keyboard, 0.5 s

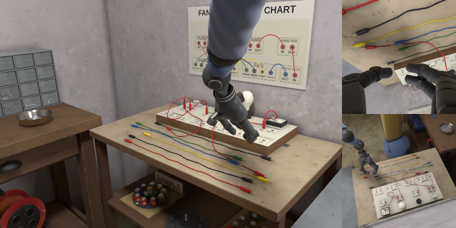R 214 380 898, 38 83 42, -48 -21 85, 28, tips 0 -26 159, 15 24 160, -15 25 160. Base. Camera 496, -1 32 95, 100 4 0

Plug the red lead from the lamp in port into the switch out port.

> d16 f17 s31 k3 e32 j18
